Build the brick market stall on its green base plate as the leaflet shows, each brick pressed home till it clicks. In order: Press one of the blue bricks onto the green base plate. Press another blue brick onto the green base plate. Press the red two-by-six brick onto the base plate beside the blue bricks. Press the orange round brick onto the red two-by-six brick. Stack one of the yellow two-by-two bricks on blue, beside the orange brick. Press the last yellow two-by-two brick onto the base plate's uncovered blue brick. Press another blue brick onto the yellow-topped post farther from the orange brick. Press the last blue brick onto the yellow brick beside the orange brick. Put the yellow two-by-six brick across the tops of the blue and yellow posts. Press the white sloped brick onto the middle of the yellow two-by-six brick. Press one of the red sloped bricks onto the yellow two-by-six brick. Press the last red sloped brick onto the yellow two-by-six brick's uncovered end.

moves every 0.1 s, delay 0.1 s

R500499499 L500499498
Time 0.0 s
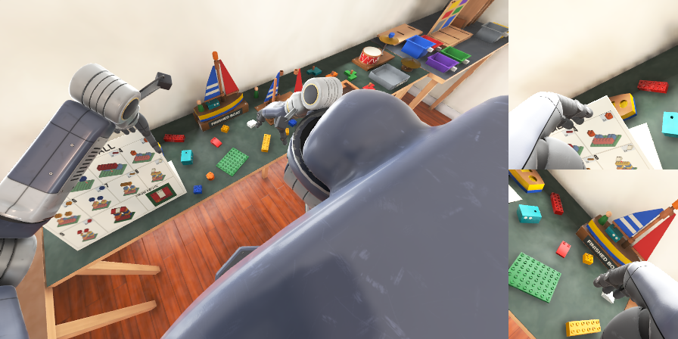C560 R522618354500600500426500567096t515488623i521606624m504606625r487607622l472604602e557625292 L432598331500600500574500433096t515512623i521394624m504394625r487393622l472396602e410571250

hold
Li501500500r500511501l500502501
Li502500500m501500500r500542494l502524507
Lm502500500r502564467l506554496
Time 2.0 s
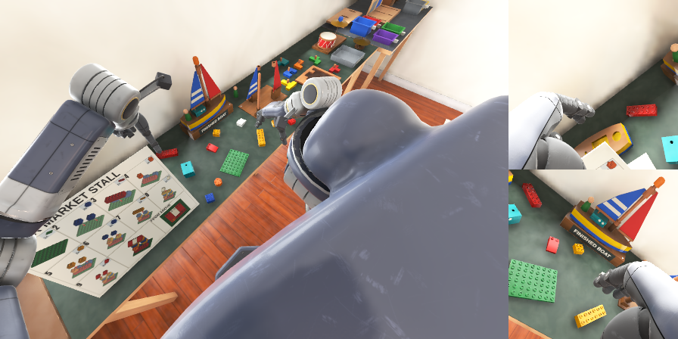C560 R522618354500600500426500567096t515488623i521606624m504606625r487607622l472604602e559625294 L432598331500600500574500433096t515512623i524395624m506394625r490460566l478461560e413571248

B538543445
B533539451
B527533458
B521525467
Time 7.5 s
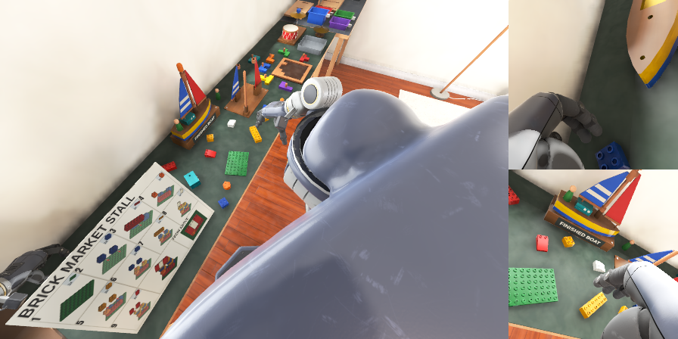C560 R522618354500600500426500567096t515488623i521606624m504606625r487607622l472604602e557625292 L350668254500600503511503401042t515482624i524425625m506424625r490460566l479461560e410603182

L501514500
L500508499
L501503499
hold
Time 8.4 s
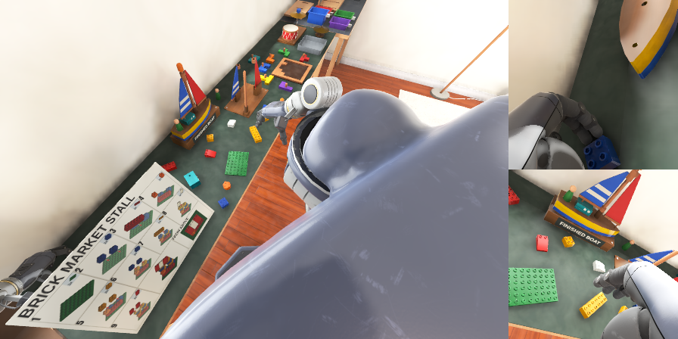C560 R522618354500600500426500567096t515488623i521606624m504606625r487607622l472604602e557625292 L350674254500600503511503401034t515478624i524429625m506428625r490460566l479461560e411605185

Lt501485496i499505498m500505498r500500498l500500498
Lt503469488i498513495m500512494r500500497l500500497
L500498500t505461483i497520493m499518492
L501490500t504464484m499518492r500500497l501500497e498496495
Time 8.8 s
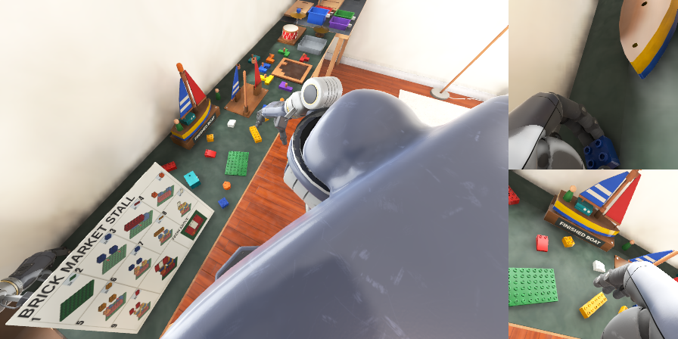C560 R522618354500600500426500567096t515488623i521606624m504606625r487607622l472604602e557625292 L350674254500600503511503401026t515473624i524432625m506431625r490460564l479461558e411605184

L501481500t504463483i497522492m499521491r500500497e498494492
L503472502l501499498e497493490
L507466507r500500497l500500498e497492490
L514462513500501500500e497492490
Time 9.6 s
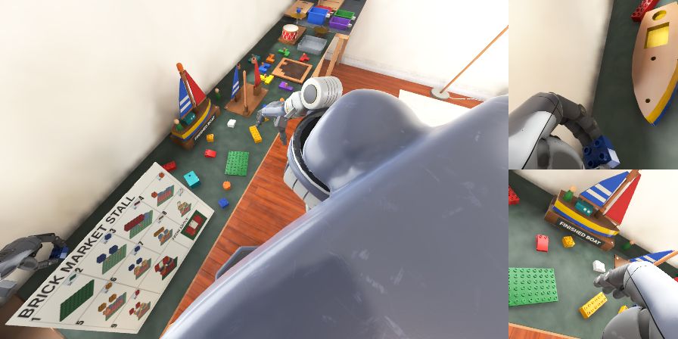C560 R522618354500600500426500567096t515488623i521606624m504606625r487607622l472604602e557625292 L358650263499600503510503401025t515472624i522432625m505432625r490459558l479461553e409599177

L533469521500502500500e495493501
L532473520e495495503
L531478519500501499500r500498499l500499499e495496505
L528485517e496498506
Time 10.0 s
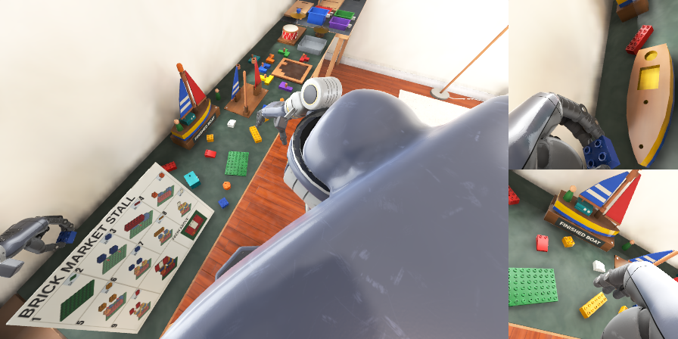C560 R522618354500600500426500567096t515488623i521606624m504606625r487607622l472604602e557625292 L372636272499600503508503400025t515472624i524432625m505432625r490459556l478460552e407597177

L523491514e497499505
L513496507
L504498501501501500500
hold
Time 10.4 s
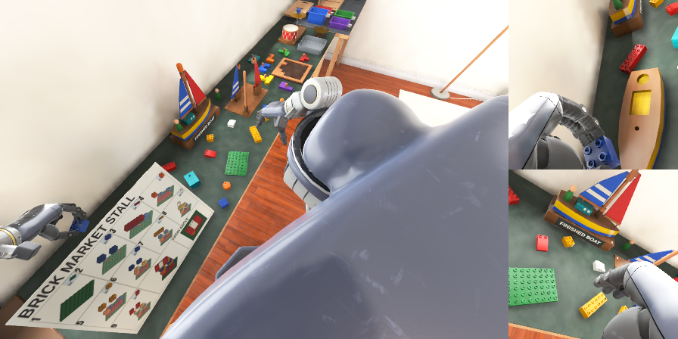C560 R522618354500600500426500567096t515488623i521606624m504606625r487607622l472604602e557625292 L381632278500600502507503400025t515472624i524433625m505432625r490457556l478459551e406596179

hold
L501500500
hold
B501496500
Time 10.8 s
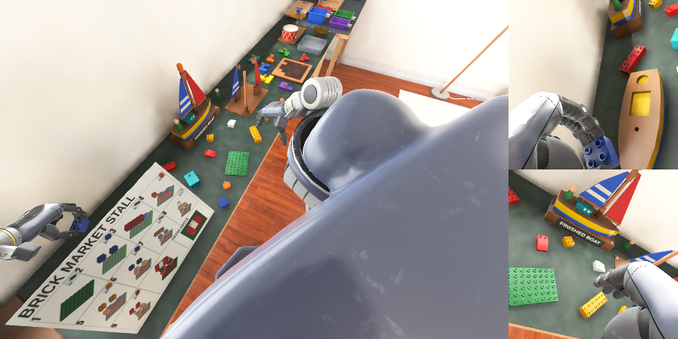C560 R522618354500600500426500567096t515488623i521606624m504606625r487607622l472604602e557625292 L381632278500600503506503400025t515472624i524433625m505432625r490457556l478459551e406596179

B504484500
B509469500
B512458500
B512457500
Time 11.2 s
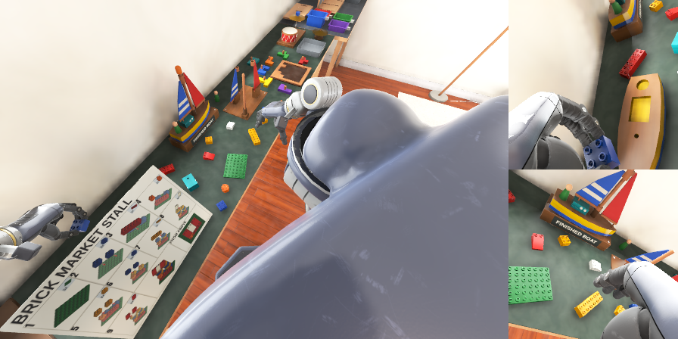C559 R522617355501600501426500567096t515488623i521606624m504606625r487607622l472604602e558625295 L382632279500600504506504400025t515473624i524433625m505432625r490457556l478459551e407597182

B509465500
B505480500
L497499491
hold
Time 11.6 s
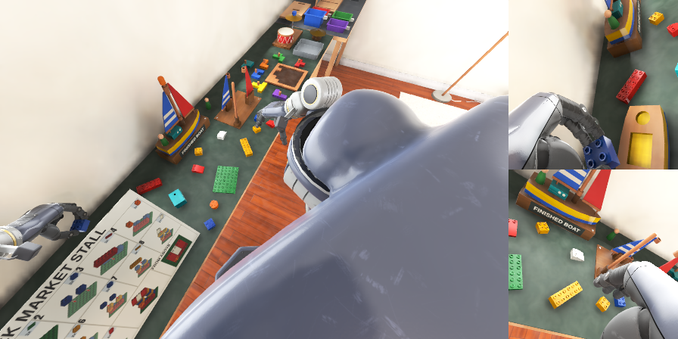C560 R521619353500600499426501567096t515488623i521606624m504606625r487607622l472604602e555625289 L381631277499600502506502400025t515472624i524433625m505432625r490457556l478459551e404596175

hold
hold
hold
hold
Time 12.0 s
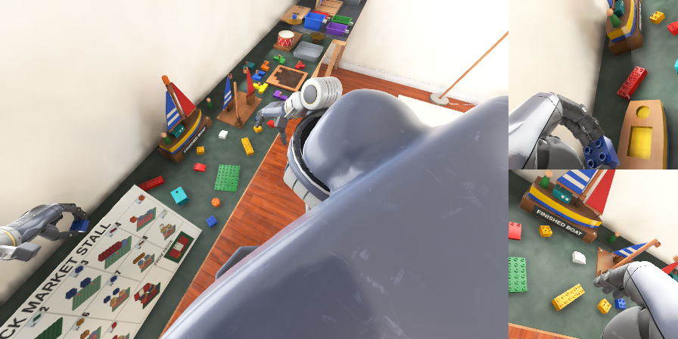C560 R522617355500600500426500567096t515488623i521606624m504606625r487607622l472604602e558625294 L381632279500600504506504400025t515473624i524433625m505432625r490457556l478459551e407597180

hold
hold
hold
hold
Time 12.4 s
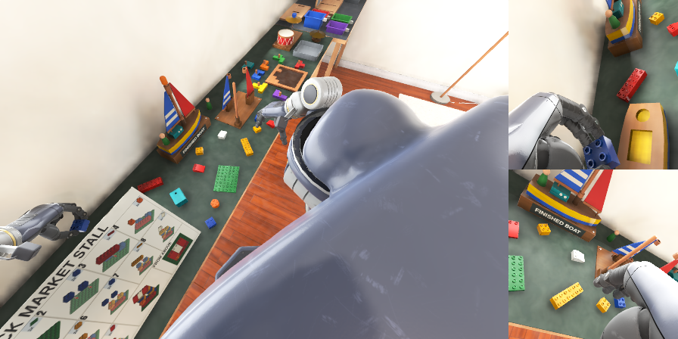C560 R522618354500600500426500567096t515488623i521606624m504606625r487607622l472604602e557625292 L381632278500600503506503400025t515473624i524433625m505432625r490457556l478459551e406596179

L508502510
L517505522500501500500
L523507531500502500500
L526508535500503500500
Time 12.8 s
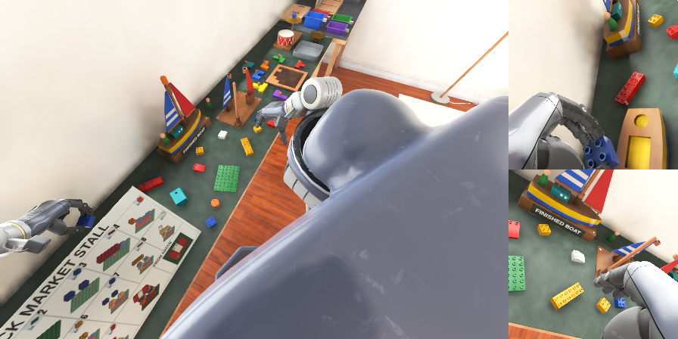C560 R522618354500600500426500567096t515488623i521606624m504606625r487607622l472604602e557625292 L383633281500600503506503400025t515473624i524433625m505432625r490457556l478459551e405597182

L528508538500504500500e493499531
L528507540500504500500e493497534
L528506540500503501500e496497537
L529504540501503501500e499497538
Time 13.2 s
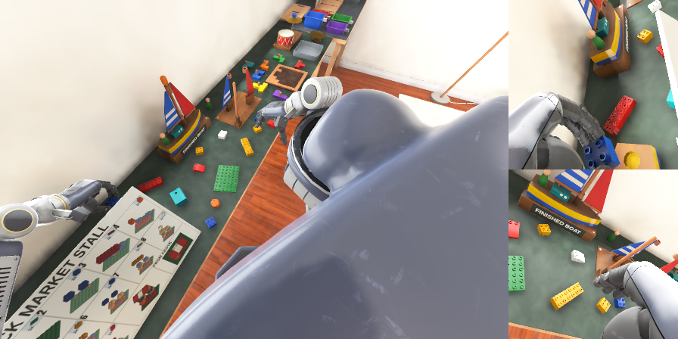C560 R522618354500600500426500567096t515488623i521606624m504606625r487607622l472604602e557625292 L396636300501600503500503400025t515473624i524433625m505432625r490457556l478459551e402597196

L529502540501504500500e500495539
L530501540500504500500e502494541
L531500540500503500500e505494541
L531500539501502500500e508493540
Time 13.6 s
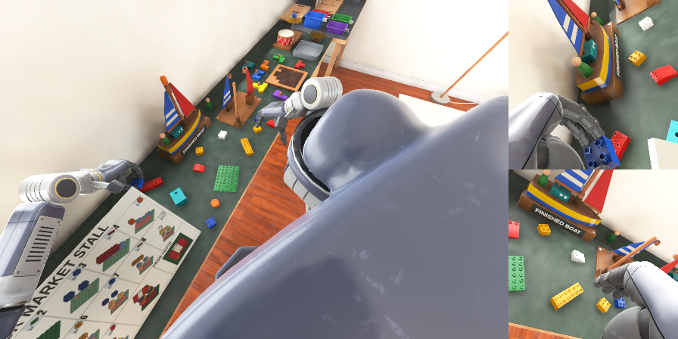C560 R522618354500600500426500567096t515488623i521606624m504606625r487607622l472604602e557625292 L409638318500600502494502400025t515473624i524433625m505432625r490457556l478459551e402595214

L533500536e511493538
L536500534e513494537
L538501531e516495536
L540503529e519496533
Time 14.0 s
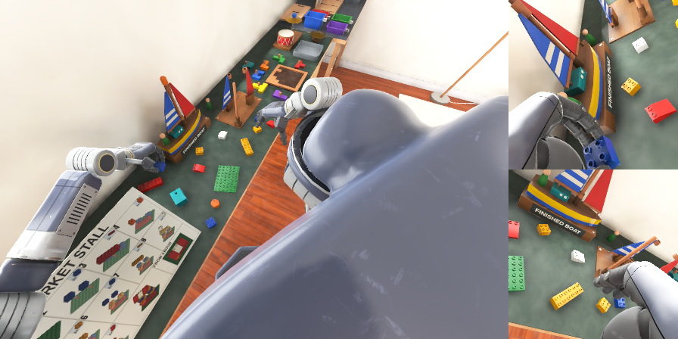C560 R522618354500600500426500567096t515488623i521606624m504606625r487607622l472604602e557625292 L423639335500600502493502400025t515473624i524433625m505432625r490457556l478459551e407592231

L542505525e520497530
L544507519e521499527
L546510514e522502522
L547514509e523504519
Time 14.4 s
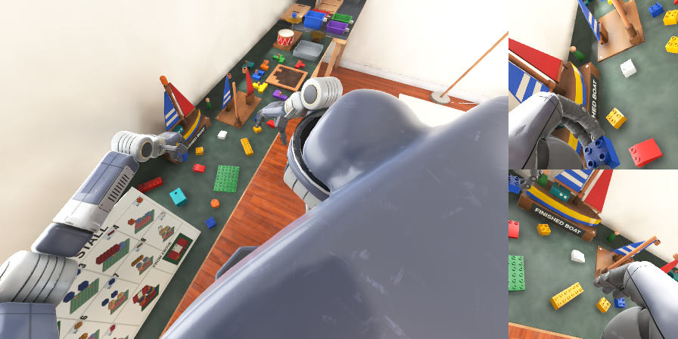C560 R522618354500600500426500567096t515488623i521606624m504606625r487607622l472604602e557625292 L441641347500600502493502400025t515473624i524433625m505432625r490457556l478459551e415590245

L546519504
L544522501
L539525497
L534525495
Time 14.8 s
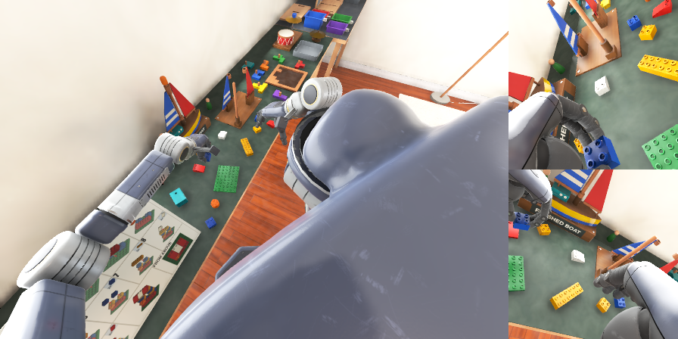C560 R522618354500600500426500567096t515488623i521606624m504606625r487607622l472604602e557625291 L462650350500600503493503400025t515473624i524433625m505432625r490457556l478459551e425593252

L526526494
L517524495
L508521496
L503516498e505502502
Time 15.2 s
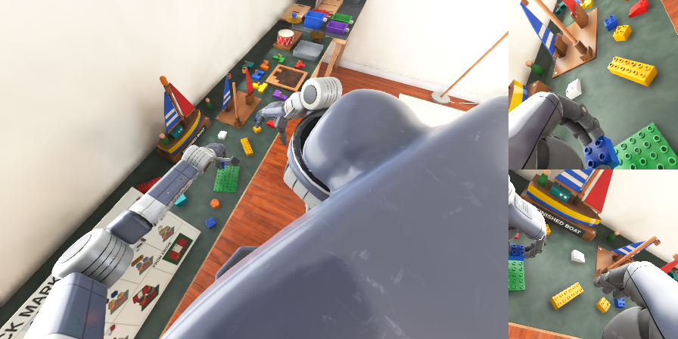C560 R522618354500600500426500567096t515488623i521606624m504606625r487607622l472604602e557625291 L473661349500600503493503400025t515473624i524433625m505432625r490457556l478459551e433598253

L500508499
hold
hold
hold
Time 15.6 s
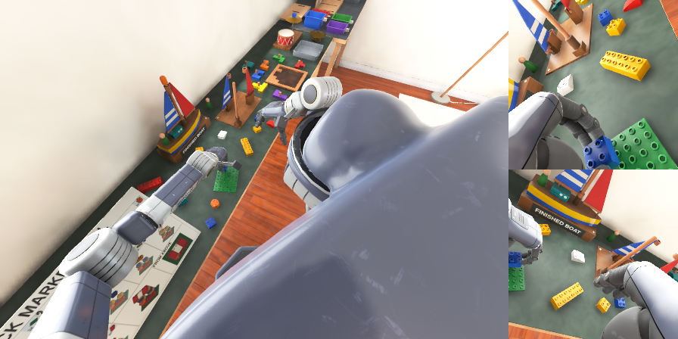C560 R522618354500600500426500567096t515488623i521606624m504606625r487607622l472604602e557625292 L474666349500600503493503400025t515473624i524433625m505432625r490457556l478459551e434598254

hold
hold
L500499498
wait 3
L500502498
L500504498500499500500
L500508498
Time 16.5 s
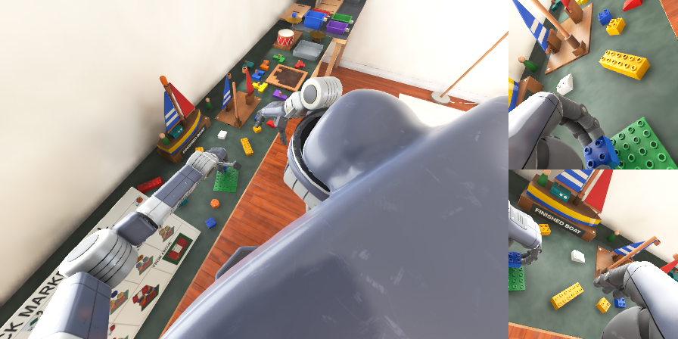C560 R522618354500600500426500567096t515488623i521606624m504606625r487607622l472604602e557625292 L474666348500600503493503400025t515473624i524433625m505432625r490457556l478459551e434599253

L500510499
L500509499
L500506499i496522492
L500505499
